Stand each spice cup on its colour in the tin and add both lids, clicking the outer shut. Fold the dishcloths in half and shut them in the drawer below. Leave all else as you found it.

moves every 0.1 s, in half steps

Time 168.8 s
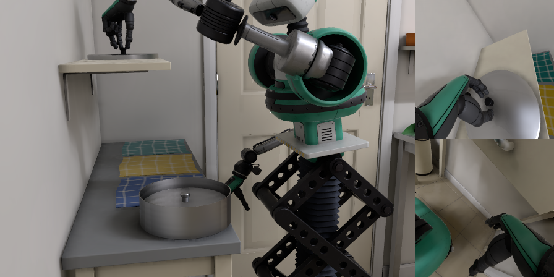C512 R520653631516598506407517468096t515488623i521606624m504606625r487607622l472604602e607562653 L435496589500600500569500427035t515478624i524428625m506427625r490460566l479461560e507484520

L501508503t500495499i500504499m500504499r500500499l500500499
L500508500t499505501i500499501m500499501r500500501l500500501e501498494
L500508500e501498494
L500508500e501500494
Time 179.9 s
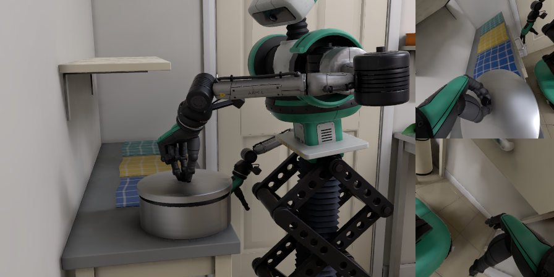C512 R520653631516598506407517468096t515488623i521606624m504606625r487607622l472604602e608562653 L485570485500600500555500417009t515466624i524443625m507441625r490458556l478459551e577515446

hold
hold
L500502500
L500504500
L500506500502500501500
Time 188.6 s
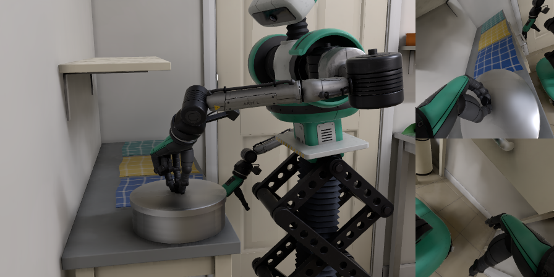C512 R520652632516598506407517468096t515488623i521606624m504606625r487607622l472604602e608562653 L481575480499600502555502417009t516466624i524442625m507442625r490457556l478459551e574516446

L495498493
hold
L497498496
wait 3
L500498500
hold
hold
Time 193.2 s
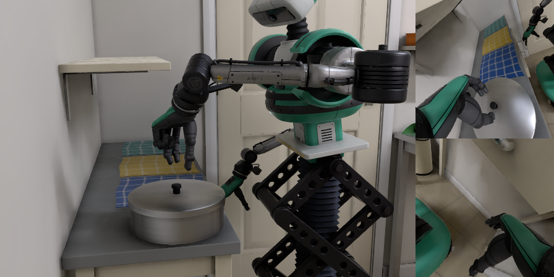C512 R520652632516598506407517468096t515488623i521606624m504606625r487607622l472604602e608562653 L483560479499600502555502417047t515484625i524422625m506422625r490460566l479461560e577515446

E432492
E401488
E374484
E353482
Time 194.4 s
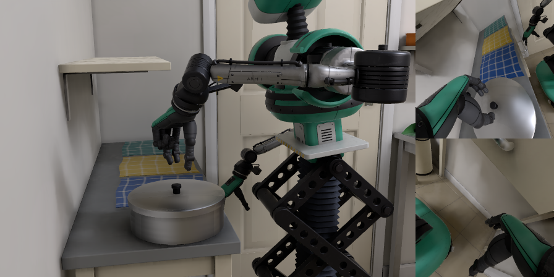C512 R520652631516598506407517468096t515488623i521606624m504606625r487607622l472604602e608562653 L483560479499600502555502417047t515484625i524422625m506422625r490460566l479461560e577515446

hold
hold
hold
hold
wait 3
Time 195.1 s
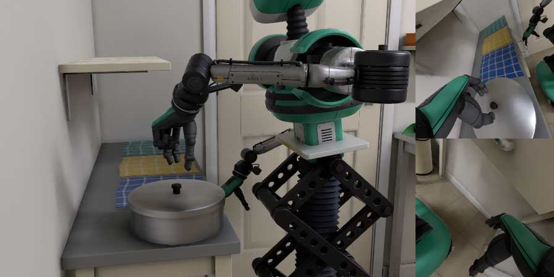C512 R520653631516598506407517468096t515488623i521606624m504606625r487607622l472604602e608562653 L483560479499600502555502417047t515484625i524422625m506422625r490460566l479461560e577515446

E510502
E533506
E566512
E599517
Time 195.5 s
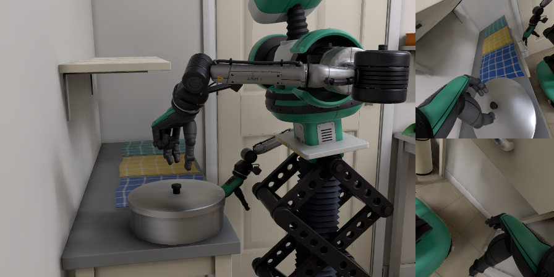C512 R520652631516598506407517468096t515488623i521606624m504606625r487607622l472604602e608562653 L483560479499600502555502417047t515484625i524422625m506422625r490460566l479461560e577515446

E627522
E645525
E651527
E645526
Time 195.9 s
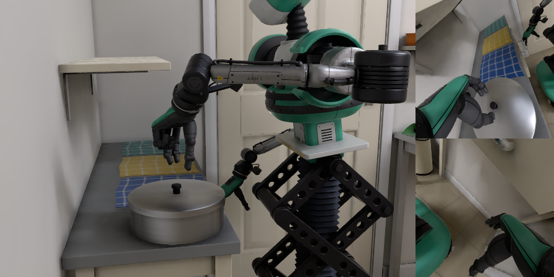C512 R520652631516598506407517468096t515488623i521606624m504606625r487607622l472604602e608562653 L483560479499600502555502417047t515484625i524422625m506422625r490460566l479461560e577515446

E627523
E599517
E563511
hold
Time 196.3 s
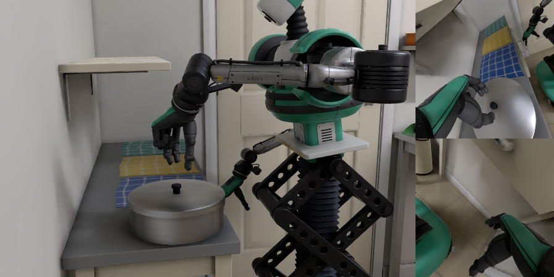C512 R520652632516598506407517468096t515488623i521606624m504606625r487607622l472604602e608562653 L483560479499600502555502417047t515484625i524422625m506422625r490460566l479461560e577515446

hold
hold
hold
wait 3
B496501500
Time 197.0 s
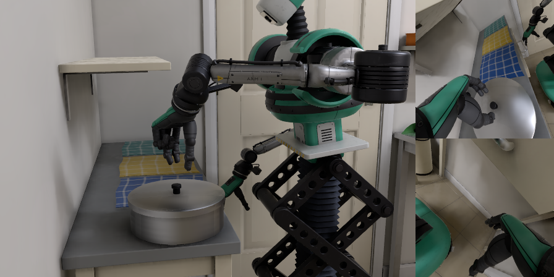C512 R520653631516598506407517468096t515488623i521606624m504606625r487607622l472604602e608562653 L483560479499600502555502417047t515484625i524422625m506422625r490460566l479461560e577515446

B487504500
B476507501
B466510501
B457513502
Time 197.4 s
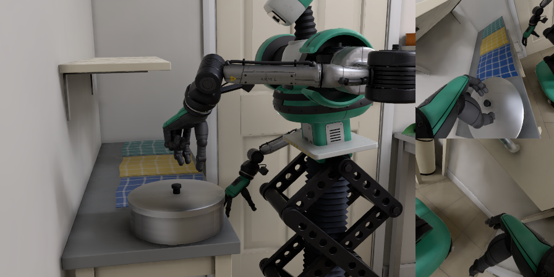C512 R529653630517598506407518468096t515488623i521606624m504606625r487607622l472604602e616562652 L492560478500600501555501417047t515484625i524422625m506422625r490460566l479461560e586515445

B449516502
B443517502
B439518501
B438518502
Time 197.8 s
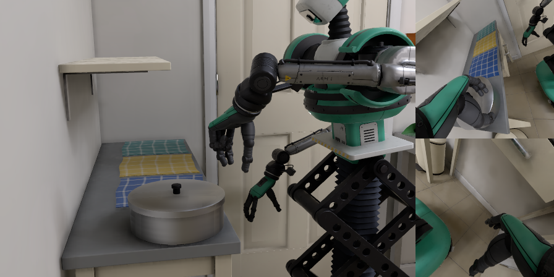C512 R553653627516598506407518468096t515488623i521606624m504606625r487607622l472604602e640562649 L517560474500600502556502417047t515484625i524422625m506422625r490460566l479461560e611515442

B438519502
B440518502
B444517502
B451515502
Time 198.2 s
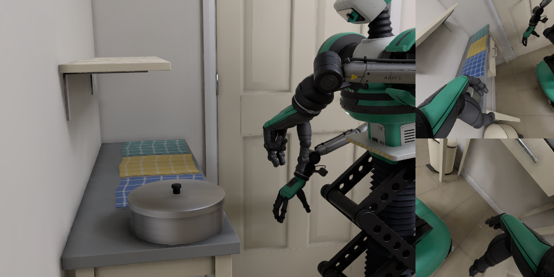C512 R579652623516599506407517467096t515488623i521606624m504606625r487607622l472604602e666562645 L544560470499600502556502417047t515484625i524422625m506422625r490460566l479461560e638515438

B458513501
B467510501
B477506501
B489503500
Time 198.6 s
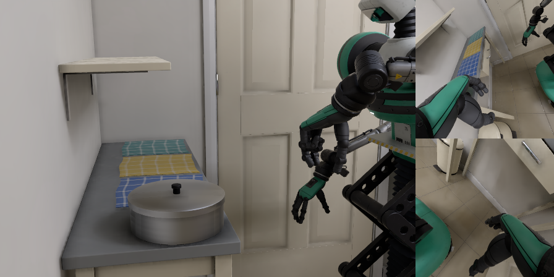C512 R594652621516599506407517467096t515488623i521606624m504606625r487607622l472604602e681562644 L560559468499600502557502418047t515484625i524422625m506422625r490460566l479461560e653515437

hold
hold
hold
hold
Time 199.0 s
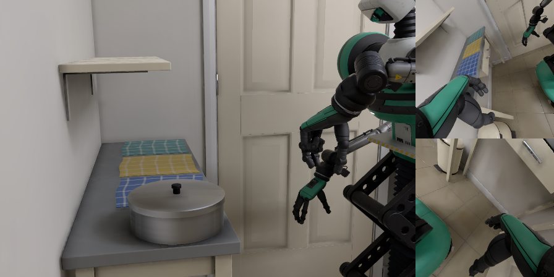C512 R594653621516598506407518467096t515488623i521606624m504606625r487607622l472604602e681562643 L559560468500600502556501417047t515484625i524422625m506422625r490460566l479461560e654515436

hold
hold
hold
R496498500
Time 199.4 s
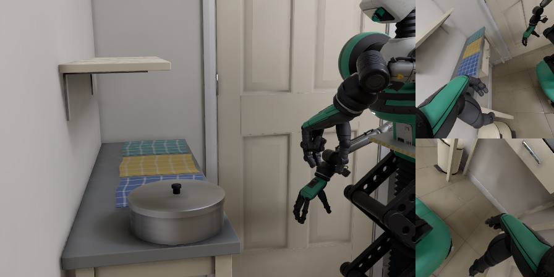C512 R595652621516598506407517467096t515488623i521606624m504606625r487607622l472604602e681562643 L560560468499600502556502417047t515484625i524422625m506422625r490460566l479461560e654515436

R486488497498502504500t500506501i500494501m500494500r500494500l500496502
R470474491498502508500t500511501i500489501m500488500r500488500l500491504
R451460486496504510500t500511501i500488501m500488500r500488500e486510509
R435448480495504514500t500512500i500488500m500488500r500488500e477514517
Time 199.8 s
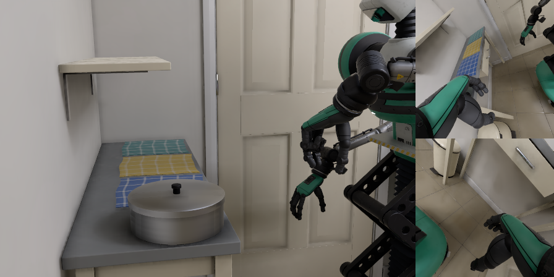C512 R589648619512599505406513468082t515498624i521595626m504596625r488596622l472597606e680563644 L560560468499600502556502417047t515484625i524422625m506422625r490460566l479461560e654515436

R429442477495506516500t500512500i500489500m500488500r500488500l501494503e476520505
R429444477495506516500t500512500i500489500m500488500r500488500l501490503e480526489
R431444475495506516500t500513500i500489500m500488500r500488500l501485502e475528485
R431442473495504516500t500511500i500489500m500488500r500488500l500486501e468524503
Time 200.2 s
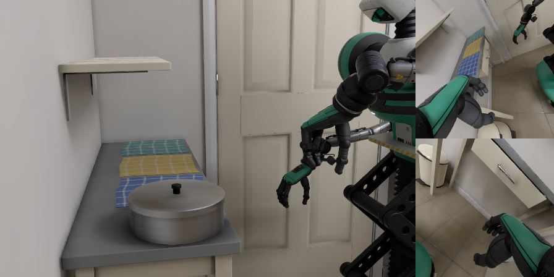C512 R573636614500600500404500472054t515512624i521581626m504581625r488581622l473585609e675568643 L560560468499600502556502417047t515484625i524422625m506422625r490460566l479461560e654515436

R431444471495504518500t500510500i500489500m500488500r500489500l500488500e464526501
R431444471495506518500t500508500i500494500m500495500r500495500l500495500e465530487
R431440467495506518500t500502500i500496500m500496500r500496500l500496500e462530487
R431434463495506520500t500503500l500497500e456528494
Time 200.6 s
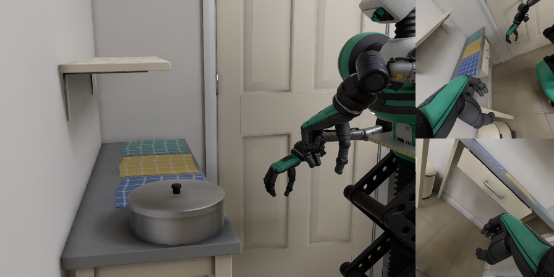C512 R560626608490599497404489476034t515522624i521571626m504571625r488572622l473575609e667574642 L560560468499600501556502417047t515484625i524422625m506422625r490460566l479461560e654515436

R430432461495504522500t500503499i500496499r500499500e454530488
R430434459497504522500t500501500i500499500e448530490
R432436457497506522500t500501500e445528484
R434444458495506522500e445526484
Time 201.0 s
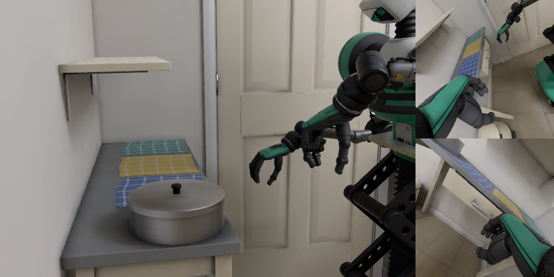C512 R543610599472596495406472480030t515524624i521569625m504569625r488570622l473572609e656580640 L560560468499600501556502417047t515484625i524422625m506422625r490460566l479461560e654515436

R439458462495506520500e449522486
R443470466495504520500e455518480
R445480472497502516500e453514486
R449494476498502508500e446512496
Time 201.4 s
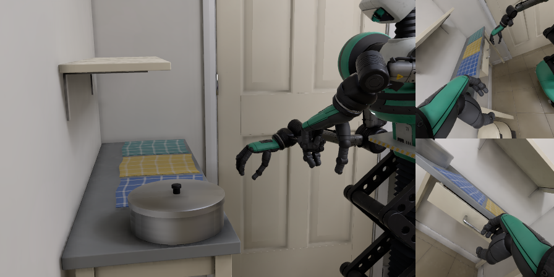C512 R530603591460591493410459484030t515525624i521569626m504569625r488570622l473572609e646585636 L560560468499600501556502417047t515484625i524422625m506422625r490460566l479461560e654515436

R451500480e446508496
R453502482
R457502482
R459506482
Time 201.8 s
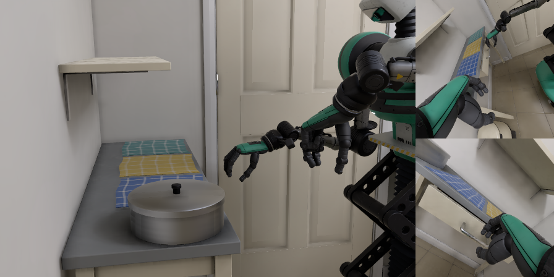C512 R520603587459591493411458485030t515525624i521569626m504569625r488570622l473572609e635586634 L560560468499600501556502417047t515484625i524422625m506422625r490460566l479461560e654515436

R461508485e458502496
R466510489e462500503
R474510493e470500505
R482508495e480498505
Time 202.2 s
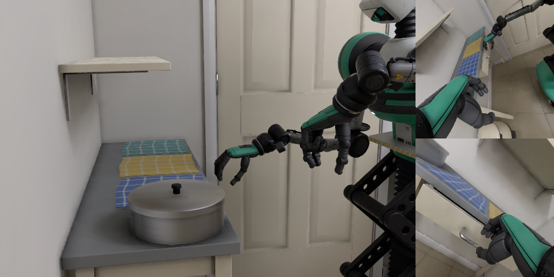C512 R513605584459591493410458485030t515525624i521569626m504569625r488570622l473572609e627587633 L560560468499600501556502417047t515484625i524422625m506422625r490460566l479461560e654515436

Re488498506
R498500500
hold
hold
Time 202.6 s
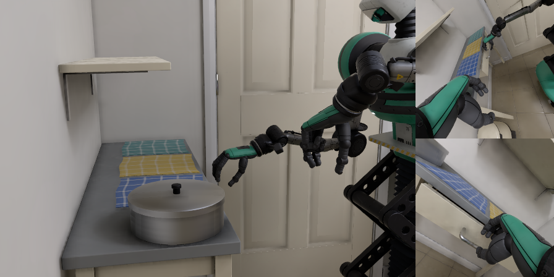C512 R511606584458591493411458485030t515525624i521569626m504569625r488570622l473572609e626586634 L560560468499600502556502417047t515484625i524422625m506422625r490460566l479461560e654515436

R500500500
R500504500
R500510498
R502512498
R502512498
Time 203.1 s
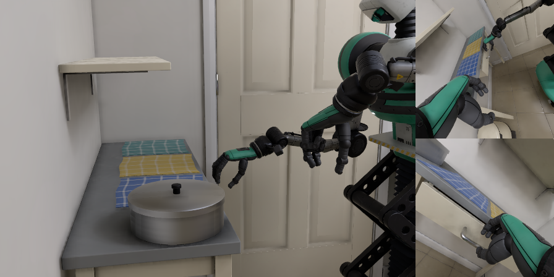C512 R511608584458591493411458485030t515525624i521569626m504569625r488570622l473572609e626587633 L560560468499600502556502417047t515484625i524422625m506422625r490460566l479461560e654515436

R500510498
R500510498
R500512498
R500512498
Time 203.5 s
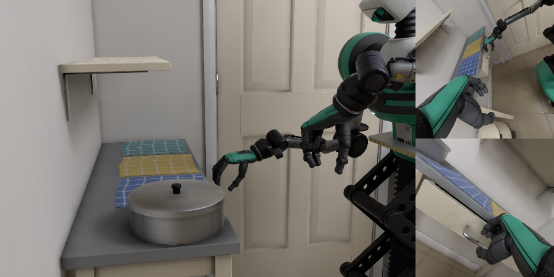C512 R511610583458591493411458485030t515525624i521569626m504569625r488570622l473572609e626587633 L560560468499600502556502417047t515484625i524422625m506422625r490460566l479461560e654515436

R500512498
R500510498
R500512498
R500510498
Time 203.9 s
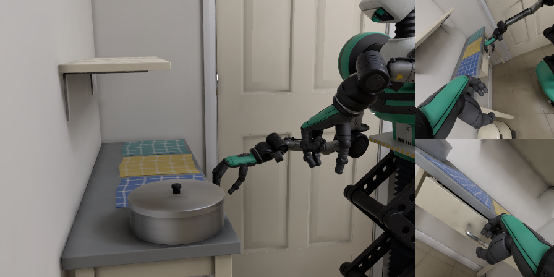C512 R511612583458591493411458485030t515525624i521569626m504569625r488570622l473572609e627587632 L560560468499600502556502417047t515484625i524422625m506422625r490460566l479461560e654515436

R498510500
R498510500
R496510500
R496510498
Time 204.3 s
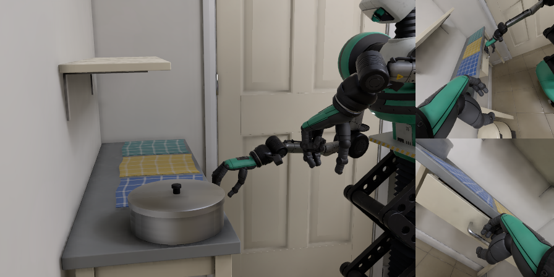C512 R511615583458591493411458485030t515525624i521569626m504569625r488570622l473572609e627587631 L560560468499600502556502417047t515484625i524422625m506422625r490460566l479461560e654515436

R494510500
R492510500
hold
hold
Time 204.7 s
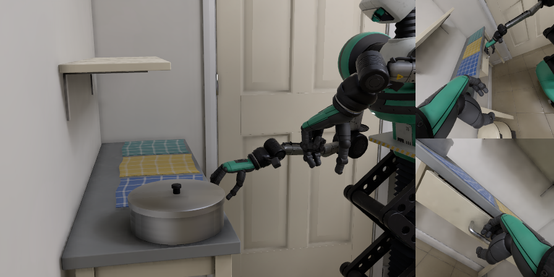C512 R509617582458591493411458485030t515525624i521569626m504569625r488570622l473572609e626587631 L560560468499600502556502417047t515484625i524422625m506422625r490460566l479461560e654515436

R500500500
hold
Rt500501500i500498500m500499500r500499500l500499500
Rt500505500i500494500m500495500r500495500l500495500
Rm500495500
Rt500504500i500499500m500495500r500495500l500495500
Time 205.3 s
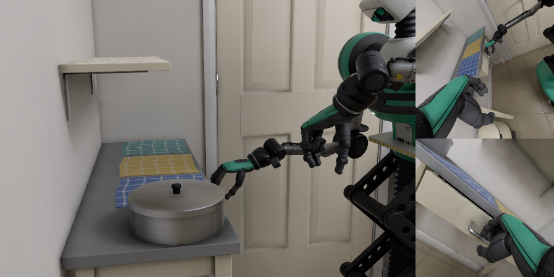C512 R509617582458591493411458485022t515529624i521566626m504566626r488566622l473567609e626587631 L560560468499600502556502417047t515484625i524422625m506422625r490460566l479461560e654515436

Rt500504500m500500499r500495500l500495500
Rt500504500m500501499r500495500l500495500
Rt500504500r500499500l500495500
Rt500504500l500495500
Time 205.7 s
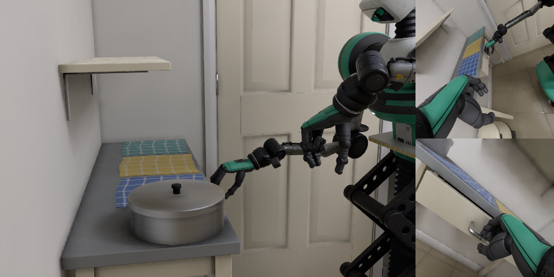C512 R509617582458591493411458485019t515533624i521567626m504567625r487564622l472561609e626587631 L560560468499600502556502417047t515484625i524422625m506422625r490460566l479461560e654515436

Rt500504500r500500499l500495500
Rt500504500l500495500
Rt500504500l500495500
Rt499504500l500496500
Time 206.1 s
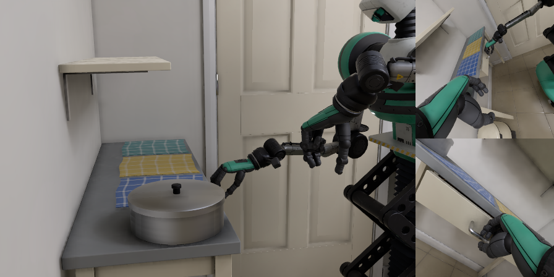C512 R509617582458591493411458485014t516538624i521567626m504567625r487565622l472555609e626587631 L560560468499600502556502417047t515484625i524422625m506422625r490460566l479461560e654515436

Rt499504500
Rt500504500
Rt500501499i500497499l500506500
Rt501509496i500492498m500497499r500498499l500509500
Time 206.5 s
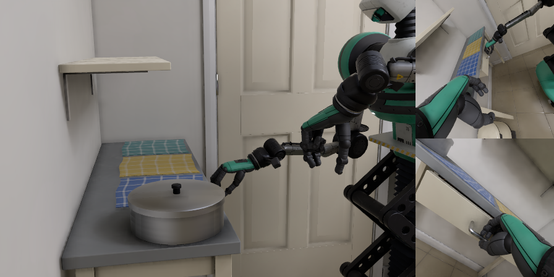C512 R509617582458591493411458485010t515542624i521567626m504567625r487565622l472554609e626587631 L560560468499600502556502417047t515484625i524422625m506422625r490460566l479461560e654515436

Rt503520491i499486496m500494498r500497499
Rt504529484i499480493m500491497r501495499
hold
Rt504525486
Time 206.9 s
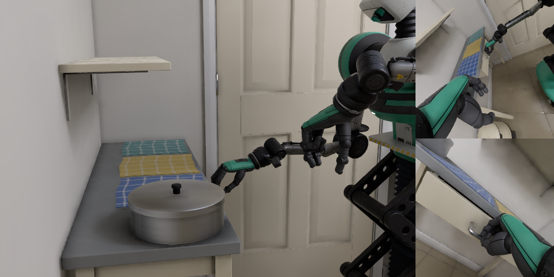C512 R510616582458590493411457485000t515550620i521562625m504564624r488562621l472562609e626587631 L560560468499600502556502417047t515484625i524422625m506422625r490460566l479461560e654515436

Rt503516492i500485495r500496499
Rt502510495i500491497m500497499r500499500
Rt501504499i500494499m500499500
Rt501498501i500497499m500501500
Rt500494503i499500500m500502501r499501501
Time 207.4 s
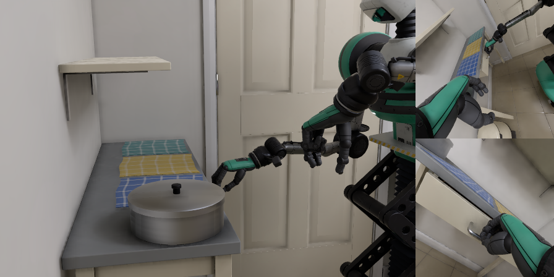C512 R510616582458590493411457485000t515552620i521561625m504563624r488560621l472562609e626587631 L560560468499600502556502417047t515484625i524422625m506422625r490460566l479461560e654515436

hold
hold
Rr500499500
hold
Ri501499500
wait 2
R496506500t500495501i500501500m500501500r500501500l500501500
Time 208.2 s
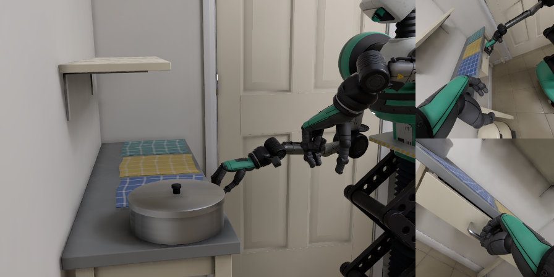C512 R510616582458590493411457485000t515548622i521561624m504565625r487561622l472562609e626587631 L560560468499600502556502417047t515484625i524422625m506422625r490460566l479461560e654515436

R492502500t500487502i500504501m500502500r500504500l500505500
R492500500t500479502i500507501m500503500r500508500l500508500
Rt500481502i500506501m500503500r500508500l500507500
R498498498r500505500
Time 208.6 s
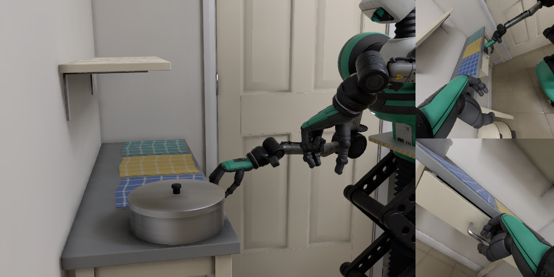C512 R508616582459591493411458485023t515530624i521567625m504568625r487568622l472569609e625587631 L560560468499600502556502417047t515484625i524422625m506422625r490460566l479461560e654515436

hold
hold
hold
hold
hold
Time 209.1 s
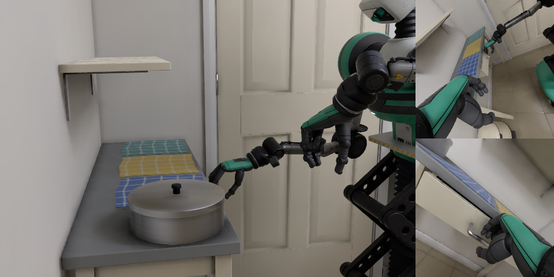C512 R508616582458591493411458485029t515525625i521569626m504569625r487569622l472571609e625587630 L560560468499600502556502417047t515484625i524422625m506422625r490460566l479461560e654515436

R498504500
R498508500
R496508500e494498506
R496508500e492498510
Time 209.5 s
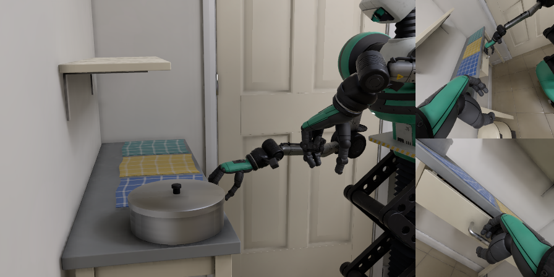C512 R508617582458591493411458485029t515525625i521569626m504569625r487569622l472571609e624587631 L560560468499600502556502417047t515484625i524422625m506422625r490460566l479461560e654515436

R496508500e494498506
R498508500498500500500
R500500500500500500500
hold
